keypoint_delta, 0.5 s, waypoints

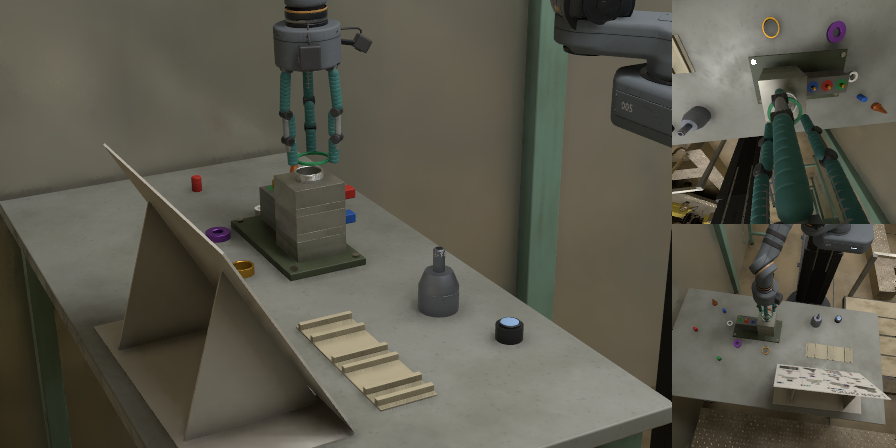R -47 544 1641, 2 100 0, -90 1 43, 56. Camera 719, -1 38 93, 100 2 0

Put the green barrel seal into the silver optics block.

R498508500488501504505499496
